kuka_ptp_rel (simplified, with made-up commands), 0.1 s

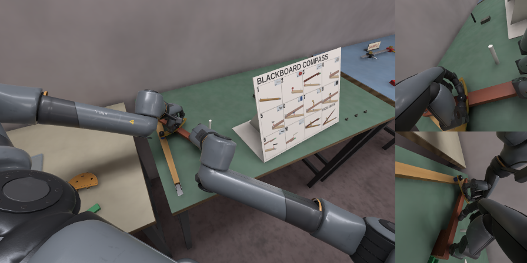R joints 50 17 -77 102 6 -64 23, 496 170 49, 53 -14 -84, 36 93 7, 35, tips 17 11 124, 27 82 125, 6 44 75, -13 40 67. L joints 47 91 -79 122 31 -42 82, 536 320 33, 0 0 -100, -100 -9 0, 6, tips 17 -29 107, 25 -59 109, 6 -44 69, -13 -41 61. Torso joints 616. Base. Head 25 49. Camera 118 32 569, 60 28 -75, 42 -91 0

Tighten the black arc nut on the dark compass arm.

R: GRIP(34.9)
L: PTP_REL {A1 1.22, A2 0.58, A3 -1.22, A4 -1.05, A5 3.95, A6 5.50, A7 -9.13}
L: GRIP(0.0)
